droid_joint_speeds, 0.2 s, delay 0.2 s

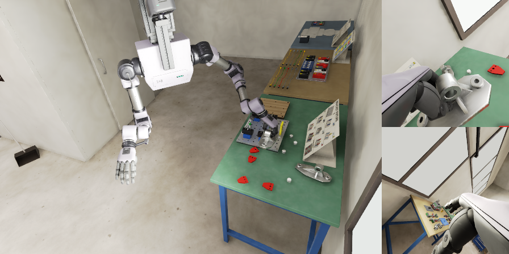R joints 0 0 120 -14 -52 5, 536 -316 407, 51 -19 -84, 85 -7 53, 96, tips 15 -12 123, 26 105 124, 5 106 125, -16 106 122, -40 102 103. L joints -36 45 105 1 -46 71, 313 526 194, 0 0 -100, -80 -60 0, 12, tips 15 -33 124, 22 -60 125, 5 -60 126, -12 -43 55, -28 -40 51. Torso joints 767. Base. Camera 1277 -141 1152, -79 14 -60, 27 95 -13

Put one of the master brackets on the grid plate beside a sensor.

[0.02, 0.03, -0.01, 0.01, -0.01, 0.01, 0.00, 0.000, 0.000, 0.000, 0.000, 0.000, 0.000, 0.000, 0.000, 0.000, 0.000, 0.000, 0.000, 0.000, 0.000, 0.000, 0.04, -0.04, 0.00, 0.01, -0.02, -0.04, 1.00, 0.000, 0.000, 0.000, 0.000, 0.000, 0.000, 0.000, 0.000, 0.000, 0.000, 0.000, 0.000, 0.000, 0.000, 0.000, 0.000, -0.144, 0.167, 0.46]
